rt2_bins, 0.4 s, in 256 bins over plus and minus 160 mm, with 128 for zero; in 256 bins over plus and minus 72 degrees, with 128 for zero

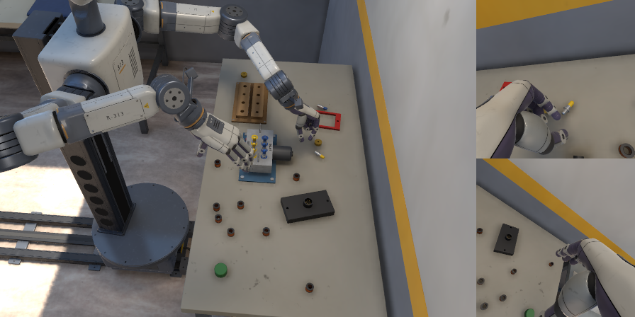R 488 -320 372, 0 0 -100, 100 0 0, 96, tips 15 -12 123, 21 106 124, 4 106 125, -13 107 122, -28 104 102. L 695 38 89, 6 -34 -94, -87 -48 12, 7, tips 15 -31 125, 15 -62 126, 6 -43 74, -10 -40 66, -21 -39 59. Base. Camera 628 -946 1144, -11 63 -77, 99 17 0

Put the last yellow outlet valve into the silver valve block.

0 128 128 128 128 128 128 0 128 128 128 128 128 128 128 128 128 128 128 128 128 128 128 150 131 116 138 128 155 237 128 128 128 128 128 128 128 128 128 128 128 128 128 128 128 128 128 128
